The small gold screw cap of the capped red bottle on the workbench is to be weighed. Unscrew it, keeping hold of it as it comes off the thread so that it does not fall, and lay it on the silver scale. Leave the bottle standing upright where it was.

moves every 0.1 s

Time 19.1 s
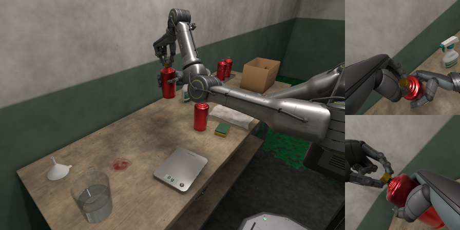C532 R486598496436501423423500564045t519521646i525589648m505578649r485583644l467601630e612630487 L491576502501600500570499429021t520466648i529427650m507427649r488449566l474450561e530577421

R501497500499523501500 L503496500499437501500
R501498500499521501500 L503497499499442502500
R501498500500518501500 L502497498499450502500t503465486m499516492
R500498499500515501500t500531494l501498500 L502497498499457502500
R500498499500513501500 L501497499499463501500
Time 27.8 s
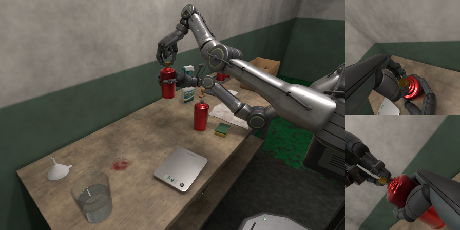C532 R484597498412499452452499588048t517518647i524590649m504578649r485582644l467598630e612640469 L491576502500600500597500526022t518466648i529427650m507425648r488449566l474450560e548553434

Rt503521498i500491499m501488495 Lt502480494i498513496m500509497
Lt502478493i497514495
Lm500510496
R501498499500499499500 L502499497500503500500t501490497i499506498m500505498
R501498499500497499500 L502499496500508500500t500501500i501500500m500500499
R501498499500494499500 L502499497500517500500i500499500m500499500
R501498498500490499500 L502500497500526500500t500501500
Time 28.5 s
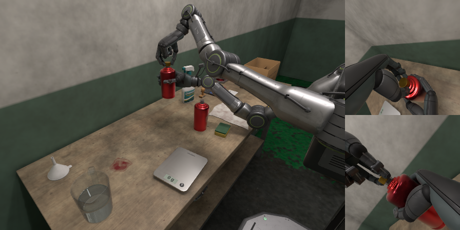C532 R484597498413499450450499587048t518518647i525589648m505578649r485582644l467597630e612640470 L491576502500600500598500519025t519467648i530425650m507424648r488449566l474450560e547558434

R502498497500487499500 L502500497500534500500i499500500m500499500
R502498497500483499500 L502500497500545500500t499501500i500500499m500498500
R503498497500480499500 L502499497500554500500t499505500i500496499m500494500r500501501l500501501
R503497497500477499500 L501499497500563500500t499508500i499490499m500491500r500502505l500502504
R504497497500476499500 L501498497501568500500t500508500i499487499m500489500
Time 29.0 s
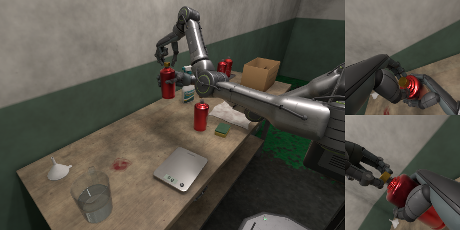C532 R485598496429499429429500571048t519518647i525589648m505578649r485582644l467597630e613635480 L491576502500600499586499449039t518473648i529417649m507416649r488451569l474452563e537575427

R505497498501475499500 L501498498501569500500i499492500m500494501r500502508l501502507
R505497498501475500500 L501498498501568499500t500502500i500498500m500499500l501500504
R506497499501477500500 L501498498501563499500i500502500r500500504l501500504
R506496499501479500500 L501497498502556498500i500502500r500500502
R505496499501482500500 L501497498502551498500r500500503l500500502
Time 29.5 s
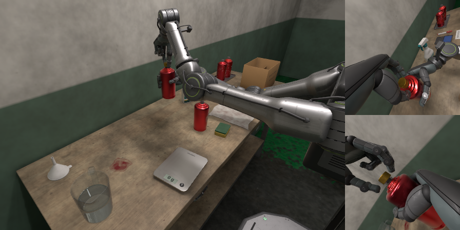C532 R487598495456499410410500544048t519518647i525589648m505578649r485582644l467597630e610621492 L491576502499600498513499401046t518476648i528413649m507413649r488452576l475453569e525573417

R505496499501484500500 L501497498502545498500
R504497499501486500500 L501497498501539499500l500500502
R504497499501490500500t500520498 L502498498501528499500l501501501
hold
hold
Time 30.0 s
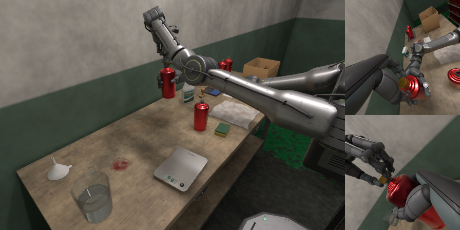C532 R488597494470499405405499530048t518518647i525589648m505578649r485582644l467597630e604608496 L491576502500600500470500405046t518476648i528413649m507413649r488452579l475454571e524557416

R503497498
hold
hold
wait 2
R504497498 L503498498
L504498499
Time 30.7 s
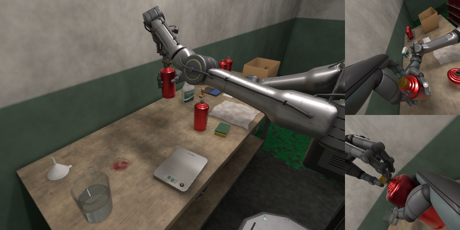C532 R489597494470499405405500530048t518518647i525589648m505578649r485582644l467597630e604607496 L491576502500600500469500405046t518476648i528413649m507413649r488452579l475454571e524557416

hold
hold
R503498498
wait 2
R504497498 L503498497500501500500t500498500i500502500m500501500
L503496497500502500500t500495500i500504500m500504500
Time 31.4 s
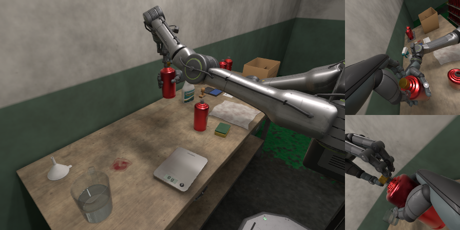C532 R489597494470499405405500530048t518518647i525589648m505578649r485582644l467597630e605608496 L491576502500600500469500405045t518476648i528413649m507413649r488452579l475454571e524556417

Li500504500
R503498498 Lt500495500i500504500m500504500
Lt500496500i500504500m500504500
Lt500496500i500504500m500504500
Lt500496500i500504500m500504500
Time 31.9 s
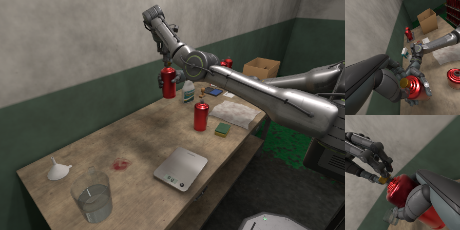C532 R489597494470499405405500530048t518518647i525589648m505578649r485582644l467597630e605609496 L491575502500600500468500405032t518469648i528420649m507420649r488452579l475454571e524554417

L503499497500499500500t500496500i500504500m500504500
R502497498500502499500 L503499497500493500500t500495500i500504500m500504500
R502497498500505499500 L503499497501485500500t500501500i500504500m500504500
R501498498501509499500 L503499498501475500500i500499500m500504500
R501498498501512500500t500520498i501492500l501499500 L503499498500467500500t501492498i499503499m500502499r500500499
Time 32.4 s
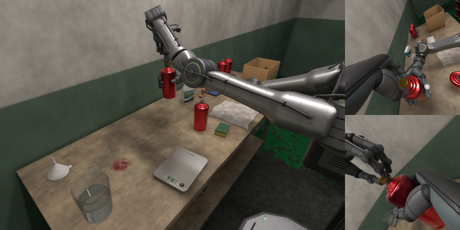C532 R489597494466500406406501534048t518518647i525589648m505578649r485582644l467597630e606612495 L491575502500600500480500402027t518468648i528424649m507424649r488452579l475454571e523561416

R501497498501514500500 L502498498500462500500t502481495i499506498m500505497r500500497l500499497
R501497498500516501500 L503498498500455500500t502474492i499511497m500508496r500500496l501500497
R500497499500519500500 L503497499500448500500m500509496l501500497
R499498499500521500500 L503498499500441500500t503478493i498511497r500500497l501499497
R499498499500522500500 L502497500500437501500r500500497l500500497
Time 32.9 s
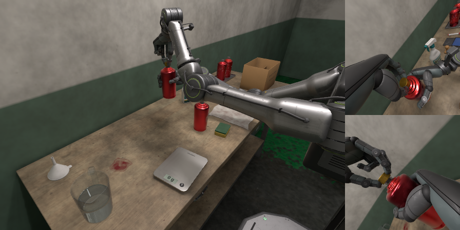C532 R487597495446500416416501554048t518518647i525590649m505578649r485582644l468598629e612626489 L491575502501600500543500410022t517464647i529425649m507424648r489452574l475453567e526575419

R499498499501523501500 L502497500500435501500r500500497l500500497
R499497499501523501500 L502496500499434501500r500500497l500500497
R499497499501522501500 L502496499499438501500m499510496r500499497l500499497
R499497499500520501500 L502496499499446502500
R499498499500517500500 L502496499499453502500r499499497l500499498
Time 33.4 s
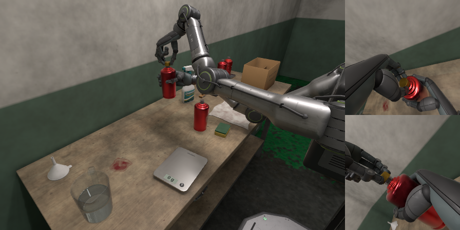C532 R485597496423500436436500577048t518518647i525590649m505578649r485582644l468598629e613637478 L491575502502600501597499475022t517464647i528425649m507425648r489452570l475452562e539571429

R499498499500515500500 L501497499499459502500
R500498499501512500500 L501497498499466501500
R500498498501510500500 L502497498499473501500t504478494r500498499l500499499
R500497498501507500500 L502496497499481501500
L502494497
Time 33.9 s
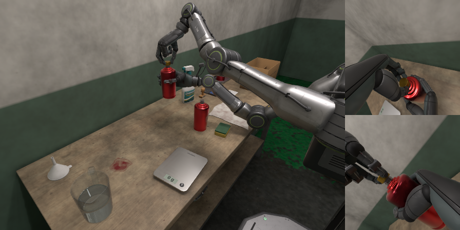C532 R484597498414500449449501586048t519518647i525590649m505578649r485582644l468597629e613640470 L491574503501600500598499519022t518464648i528425649m506425648r488450567l474451561e548553434

L502494496
R501498498501501500500
hold
hold
R501498498
hold
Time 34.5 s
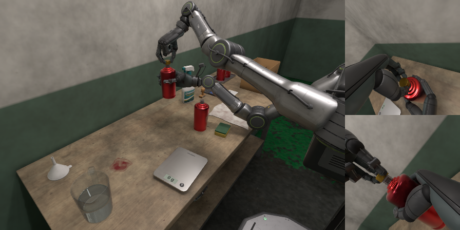C532 R484597498413500451451501587048t519518647i525590649m505578649r485582644l468597629e612640469 L491573503500600500597500526022t518464648i528424649m506425648r488450567l474451561e550549434

L502498497t503480493m501508497r499499499
L502495497500501500500t503483495i499510497m501507498
L502490497501503500500t502484495i499509497m500506498
Ri500490499m500487494l499499500 L500480495501507502500t502486496i499508497m500505498
L496473493502510503500
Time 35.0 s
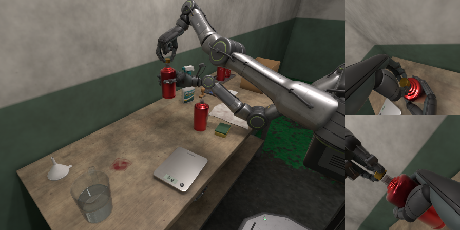C532 R484597497413500451451500587048t518518647i525590649m505578649r485582644l467598629e612640469 L491570503500600500597500523023t518464648i528424649m507424648r488449567l474451560e549547434

L488476488503511505500t502487497i498507498
L480484483504511506500t502488497m500505499
Rt501520498l500498500 L474492478505510507500i499507498
L473499475505510507500t501488497m500504499
L476506471504511507500
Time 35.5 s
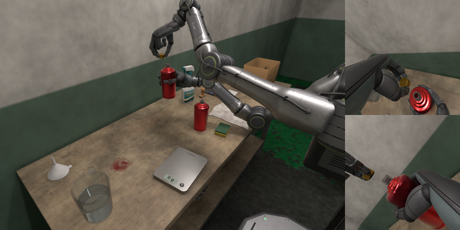C532 R484597497412500452452500588048t518518647i525590649m504578649r485582644l467597629e612640469 L484564498493600505599507509023t519465648i528424649m507424649r488449567l474451560e540561430

L481513468504511506500
L484518466503512506500t501489497
L488524463503513507500
L491529459503515507500
L496534456502516508500
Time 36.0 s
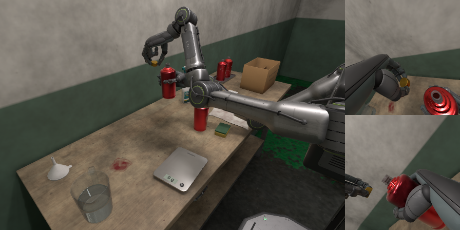C532 R484597497413500452452500587048t518518647i525590649m504578649r485582644l467597629e612640469 L475571485484598513598517491023t519465648i529424649m507424649r488449567l474451560e530586420

L501539451502518508500
L505544448501520508500
L510548447499522507500
L514549448498522507500
L517549449497523506500
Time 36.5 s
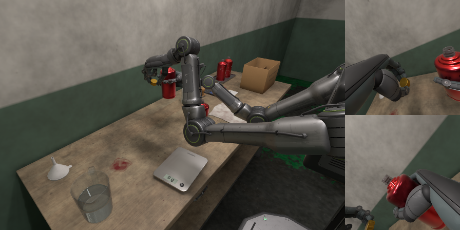C532 R484597497413500452452500587048t518518647i525590649m504578649r485582644l467597629e612640469 L476589465477595520589529465023t519465648i529424649m507424649r488449567l474451560e525616401

L520549451496523505500
L522549452495523504500
L524549453494522503500
L526550454493522502500
L527550455492521501500
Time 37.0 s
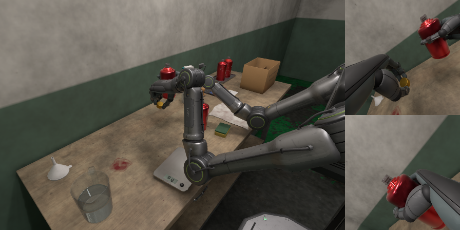C532 R484597497413500452452500587048t518518647i525590649m504578649r485582644l467597629e612640469 L484609445476595521572532438023t519465648i529424649m507424649r488449567l474451560e525637374

L528549456491521500500
L529549457491521498500
L529549459490521497500
L530550460490520495500
L530550461489519494500
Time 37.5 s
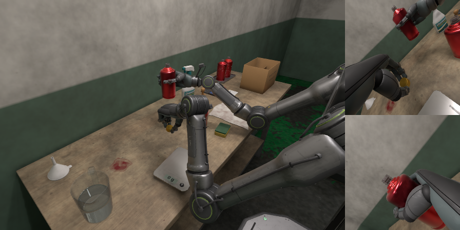C532 R484597497413500452452500587048t518518647i525590649m504578649r485582644l467597629e612640469 L495629428482597515551522417023t519465648i529424649m507424649r488449567l474451560e528649348

L530550462489518492500
L529548465490516491500
L526546469490514490500
L522543476492512490500
L515539483493509491500
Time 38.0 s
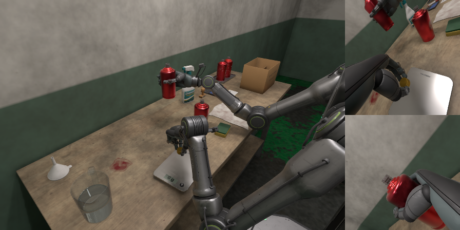C532 R484597497413500452452500587048t518518647i525590649m504578649r485582644l467597629e612640469 L507649414494600503533505406023t519465648i529424649m507424649r488449567l474451560e535655330

L509534491
L505528496
R502498500500500500500t502520498i499491499l500498501 L503520499
L502512499
hold
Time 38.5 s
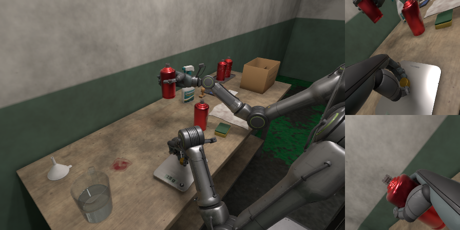C532 R484597497412500452452500588048t518518647i525590648m504578649r485582644l467597629e612640469 L509660411500600500528500404023t519465648i529424649m507424649r488449567l474451560e541659327

Rr501497500l500499500
hold
hold
hold
Rr500496499 L501499500500500500500
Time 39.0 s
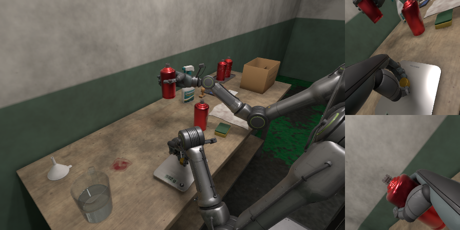C532 R484597497412500452452500588048t519518647i524590648m504578649r486582645l467597630e612640469 L509660411500600500528500404023t519465648i528424649m507425648r488449567l474451560e541659327

hold
hold
hold
hold
L501499500
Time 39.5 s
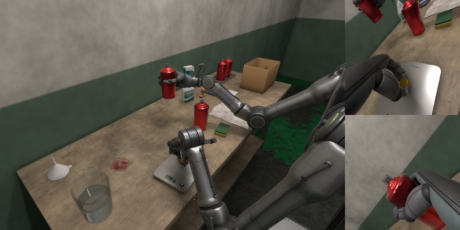C532 R484597497413500452452500587048t519518647i524589648m504578649r485582644l467597630e612640469 L509660411500600500528500404023t519465648i528424649m507425648r488449567l474451560e541659327

Rt500520498
hold
hold
hold
hold
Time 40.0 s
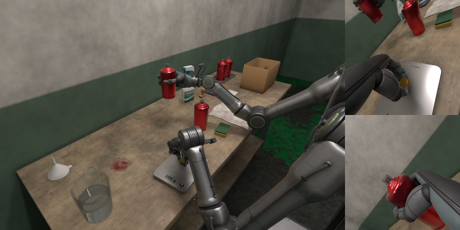C532 R484597497412500452452500588048t518518647i524589648m504578649r485582644l467597630e612640469 L509660411500600500528500404023t519465648i528424649m507425648r488449567l474451560e541659327

hold
hold
L502500500500501500500t500493498i499504499m500503499
L502502499500502500500t500498500i500501500m500501500
Lt500501500i500499500m500499500r501500500l499500500
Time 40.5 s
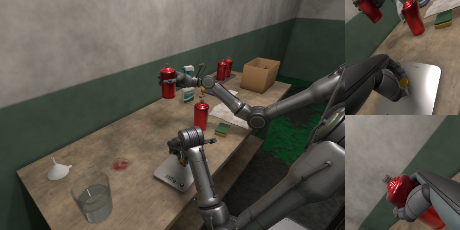C532 R484597497412500452452500588048t518518647i524589648m504578649r485582644l467597630e612640469 L509660411500600500528500404023t519466648i528424649m507425648r488449567l474451560e541659327

hold
Lt500501500i500499500m500499500
L501500500i500499500m500499500r499500500l501500500
L501495500t500505500i500496500m500496500l501500500
L501487500t500510500i500491500m500491500r499501502l501500503
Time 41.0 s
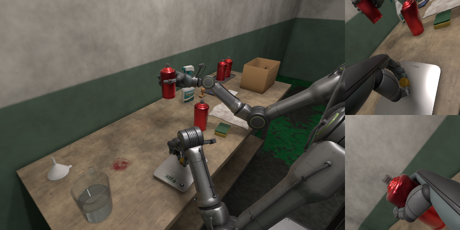C532 R484597497412500452452500588048t518518647i524589648m504578649r485582644l467597630e612640469 L509660411500600500527500404026t519466648i529422649m507423649r488449567l473451560e541659326

L501472502501501500500t499511500i500491500m500490500r500502507l501502506
L500458506502501499500t499506500i500495500m500494500r500501506l501501504
L497445515504501499500t500501500r500501503l501502506
L494439523506501498500t500499500r501502504l500500503
Rt499520498r500496499 L492435530506501498500r501502504l500500503
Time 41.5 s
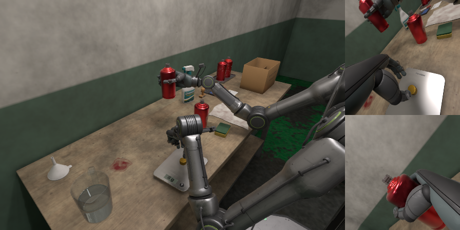C532 R484597497412500452452500588048t518518647i524589648m504578649r485582644l467597630e612640469 L508647414501600503526503403045t518476648i529413649m508413649r488451573l474453567e529650330

L491435534506501498500l501500502
L491436536505501498500r500500503
L491437538505501499500
L491438540504501499500l500501501
L491439542504500499500l500501501
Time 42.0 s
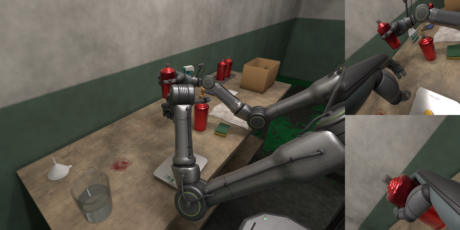C532 R484597497412500452452500588048t518518647i524589648m504578649r485582645l467597630e612640469 L504622428504599510524509403045t518476648i529413649m508413649r489453578l475453570e514634348

L491440544
L491441545502500500500
L492442546
L492444547
L492445550500499501500
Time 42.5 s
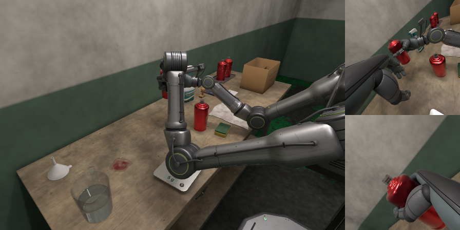C532 R484597497412500452452500588048t518518647i524589648m504578649r485582645l467597630e612640469 L499596448505599513524511404045t518476648i529413649m508413649r489453578l475454571e508616371

L492447551
L492449554499499502500
L492451556498499502500
L492454558497499502500
L493457560496498503500
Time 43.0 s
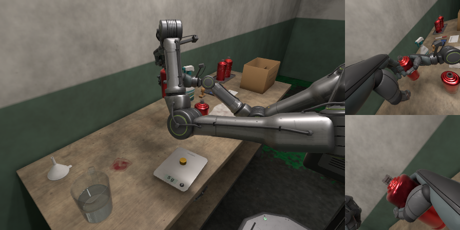C532 R484597497412500452452500588048t518518647i524589648m504578649r485582645l467597630e612640469 L495576470505599510525509404045t518476648i529413649m508413649r489453578l475454571e511594395

L494464561496498503500
L495470562496498504500
L496484561495498504500
L496497559495498504500
L498513545496498503500
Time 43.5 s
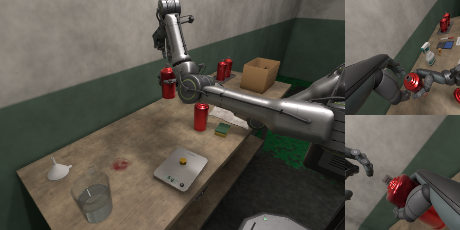C532 R484597497412499452452500588048t518518647i524589648m504578649r485582645l467597630e612640469 L492566495502600502527501404045t518476648i529413649m508413649r489453578l475454571e521571414

L499524528498498503500
L500527512
L500522503
L500514499
hold
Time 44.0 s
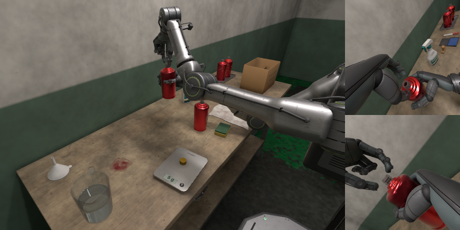C532 R484597497412500452452500588048t518518647i524589648m504578649r485582645l467597630e612640469 L491574502500600500528500404045t518476648i529413649m508413649r489453578l475454571e525573417

hold
Rt501520498i501492500m502487494r500495499
hold
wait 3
L501498499
hold
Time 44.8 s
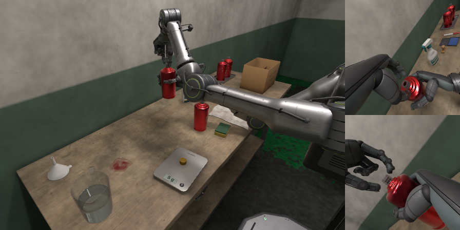C532 R484597497412499452452500588048t518518647i525590649m505578649r485582645l467597629e612640469 L491575502500600500528500404045t518476648i529413649m508413649r489453578l475454571e525574417

hold
hold
L502501498t500499500
L503503498t500496500i499504500m500504500
L503505498t500495500
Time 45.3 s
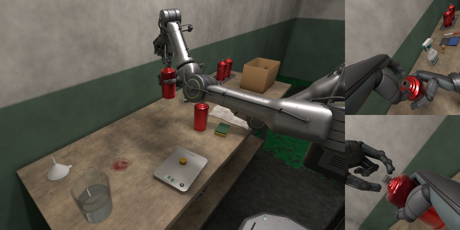C532 R484597497412499452452500588048t518518647i525590649m505578649r485582645l467597629e612640469 L491576502500600500529500404043t518475648i529414649m508414649r489453578l475454571e525574417

L503504498i500504500m500504500
L502502499t500496500i500504500m500504500
Lt500496500i500504500m500504500
Li500504500m500504500
L502499499t500496500i500504500m500504500
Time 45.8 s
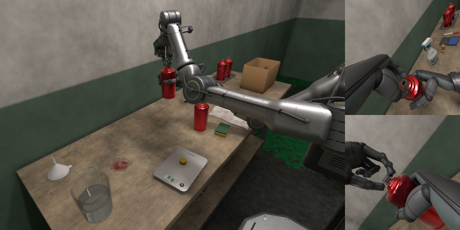C532 R484597497412499452452500588048t518518647i525590649m505578649r485582645l467597629e612640469 L491577502500600500528500404029t518468648i528421649m507421649r489453578l475454571e525576417

Lt500496500i500504500m500504500
Lt500496500i500504500m500504500
Lt499496500i500504500m500504500
Lt499499500i500504500m500504500
Lt500501500i500504500m500504500
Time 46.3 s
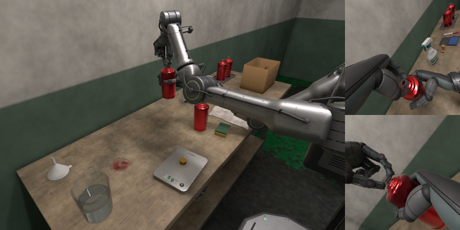C532 R484597497413499452452500587048t518518647i525590649m505578649r485582645l467597629e612640469 L491577502500600500528500404020t518465648i528428649m507427649r489453578l475454571e525576417

Li500504500m500504500
Lt500498500i500500499m500500499
Lt501489498i499502499m500502499r500499499l500499499
Lt501481495i499506498m500506497r500500496l501499497
Lt502477492i498509497m499509496
Lt502479493i498510497r500500496l501499497
Li498511497m499510496r500500497l501499497
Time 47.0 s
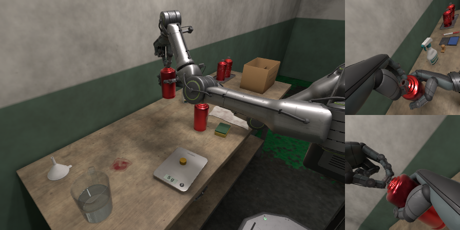C532 R484597497413499451451500587048t518518647i525590649m505578649r485581645l467597629e612640469 L491577502500600500528500404016t518461648i528429649m507428648r489452575l475453567e525576417

Lr500500497
Lr499500497l500500497
Rt501521498m500488495r501495498 Lr499499497l500500497
hold
Rt501515499i500493499m500491496r500496499 Lt502479493r500499497l500499497
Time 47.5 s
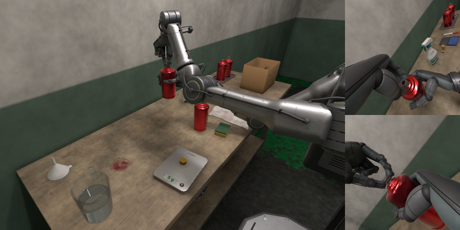C532 R484597497413499451451500587048t518518647i525590649m505578649r485581644l467597629e612640469 L491577502500600500528500404015t518462648i528429649m507429648r488452570l475452563e525576417

Rt500505500i500498500m501497499r500499500l500499500
Rt500499500i500501500m501500500r500501500l500501500
Rm501501500r500501500 Lr500498499l500499499
Ri500501500r500501500l500502500
Rt500501500m500501499r500501500
Rt500498500i500502500m500503499r500503500l500503500 Lr499498499
Rt500494500i500506500m500509499r500508500l501503500
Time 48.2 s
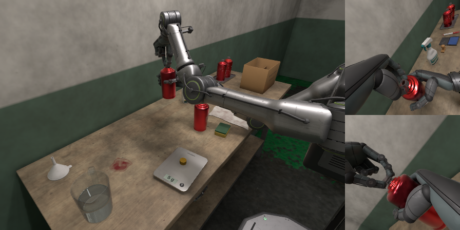C532 R484597497413500451451500587054t518515647i525593649m505580649r485583645l467599629e612640469 L491577502500600500528500404015t518462648i528429649m507428649r488450567l474450561e525576417

Rt500490501i500511501m500514500r500514500l501507500
Rt500487500i500515500m500520500r500519500l501506500
Rt500489501i500512500m500520501r500517500l500507499
Rt500491500i500509499m500517500r500515500l500507498
Rt500491500i500508500m500513500r500512500l499510496
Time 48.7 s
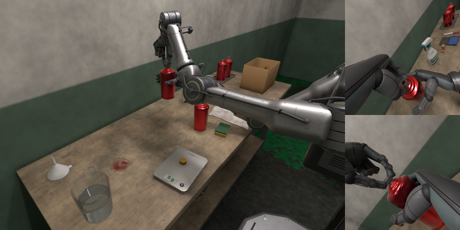C532 R484597497412500452452500588092t518499648i525611649m505607649r485607645l467610628e612640469 L491578502500600500528500404015t518462648i528429649m507428649r488448567l474450560e525576417

Rt500490500i500509501m500511500r500511500l499511495
Rt500491499m500510500r500510500l499509496
Ri500504500
Rt500499500l500502499 L501497498
Rt500502501l500499500 L498497496
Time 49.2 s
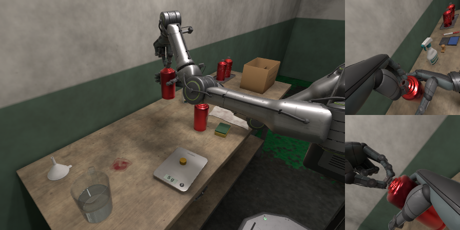C532 R484597497413500452452500587114t518487647i525620650m505620649r485621645l466622623e612640469 L491578502500600500528500404015t518462648i528429649m507428649r488448567l474450560e525576417

Ri500501499 L493497494500498500500
Rt500503501 L483497488500496500500
L473498483500493500500
L460499473500489500500t501480493i498511496
Ri500504498 L452502465500485500500
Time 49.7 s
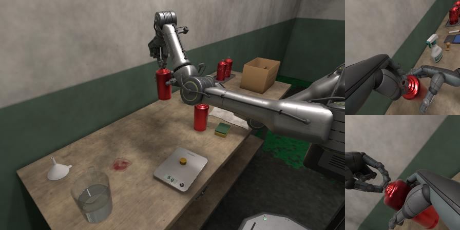C532 R484597497413500452452500587109t518491648i525616651m505620649r485621645l467620623e612640469 L483578497500600500535500406015t518462648i528429649m507428649r488448567l474450560e521576414

L452507456500481500500
L456513449500479500500
L461517445499478500500
L464520443499477501500
L467522443499476500500
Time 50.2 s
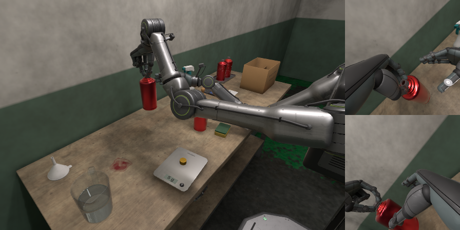C532 R484597497413500452452500587109t518491648i525615651m505620649r485621645l467620623e612640469 L464584478500600500560500420015t517462648i528429649m507428649r488448567l474450560e513584401

L468524443499476500500
L469526443499476500500
L470527443499476500500
L471528443499476500500
L472529444499477500500
